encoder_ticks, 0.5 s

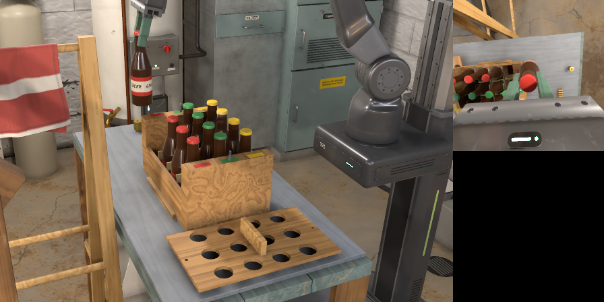R joints 18 38 56 5 73 -19, 648 -243 365, 24 0 -97, 0 -100 0, 29. Torso joints 528. Base. Camera 1050 1099 741, -39 -81 -44, -90 43 3
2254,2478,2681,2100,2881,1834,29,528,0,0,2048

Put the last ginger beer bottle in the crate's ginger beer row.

2153,2391,2804,2076,2839,1937,0,528,0,0,2048
